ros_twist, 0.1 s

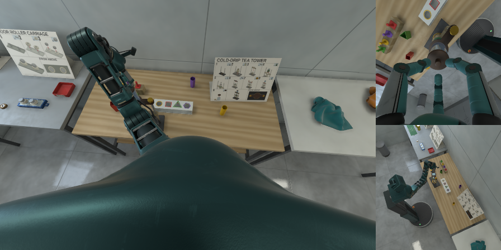R 504 308 403, 0 0 -100, -99 -15 0, 36, tips 0 -27 153, 23 13 153, -23 13 153. Base. Camera 91 4 882, 43 2 -90, 6 -100 0

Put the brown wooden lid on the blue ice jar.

twist: {linear: {x: -0.097, y: 0.099, z: 0.092}, angular: {x: 0.00, y: 0.01, z: 0.34}}
gripper: {position: 0.041}
thumb: {thumb_x: 0.000, thumb_y: 0.000, thumb_z: 0.000}
index: {index_x: 0.000, index_y: 0.000, index_z: 0.000}
middle: {middle_x: 0.000, middle_y: 0.000, middle_z: 0.000}
cmd_vel: {linear: {x: 0.000, y: 0.000}, angular: {z: 0.00}}
